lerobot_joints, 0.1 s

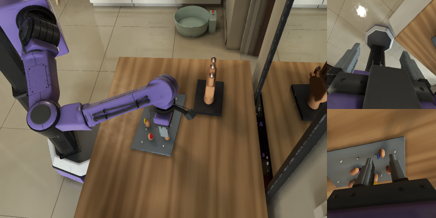R joints 136 113 51 101 35 119 -9, 347 -592 914, 0 0 -100, -62 -79 0, 36. L joints 152 14 58 90 1 -104 88, 423 26 1209, 0 0 -100, 0 -100 0, 94. Torso joints 755. Base. Camera 179 -1066 1716, 19 56 -81, 91 -40 -6
{"right_j1.pos": 135.5, "right_j2.pos": 112.9, "right_j3.pos": 50.6, "right_j4.pos": 100.8, "right_j5.pos": 34.6, "right_j6.pos": 118.8, "right_j7.pos": -9.2, "right_grip.pos": 38, "left_j1.pos": 151.6, "left_j2.pos": 14.5, "left_j3.pos": 58.1, "left_j4.pos": 90.1, "left_j5.pos": 1.2, "left_j6.pos": -104.1, "left_j7.pos": 88.2, "left_grip.pos": 100, "t1.pos": 754.9, "forward.pos": 0.0, "left.pos": 0.0, "turn_left.pos": 0.0}

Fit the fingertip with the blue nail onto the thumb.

{"right_j1.pos": 136.7, "right_j2.pos": 113.5, "right_j3.pos": 47.4, "right_j4.pos": 100.1, "right_j5.pos": 35.1, "right_j6.pos": 115.8, "right_j7.pos": -7.4, "right_grip.pos": 38, "left_j1.pos": 151.6, "left_j2.pos": 14.4, "left_j3.pos": 58.1, "left_j4.pos": 90.1, "left_j5.pos": 1.2, "left_j6.pos": -104.1, "left_j7.pos": 88.2, "left_grip.pos": 100, "t1.pos": 754.8, "forward.pos": 0.2, "left.pos": 0.0, "turn_left.pos": 0.0}
